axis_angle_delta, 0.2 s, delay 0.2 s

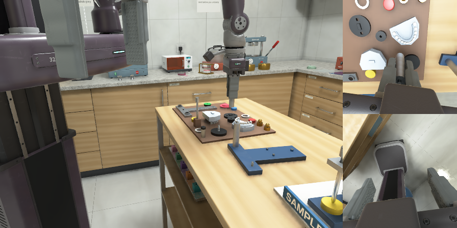R 316 -151 1165, 0 0 -100, 0 -100 0, 94. L 342 411 994, 0 2 -100, 44 -90 -1, 17. Base. Camera 489 -351 1187, -42 85 -33, 90 44 -3

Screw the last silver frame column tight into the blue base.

right position: 0.0 0.0 0.0; rotation: 0.89 -0.45 -0.01 0.2
left position: 3.8 -8.4 1.5; rotation: -0.04 -0.03 1.00 16.4; gripper: 0.0
base: 0.0 0.0 0.0
